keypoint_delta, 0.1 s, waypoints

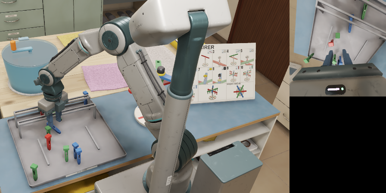R -258 931 1020, -1 100 0, 57 0 82, 31. Base. Camera 1901, 6 60 80, 99 -10 0

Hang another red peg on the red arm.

R484510490498499501500500500 B500500500
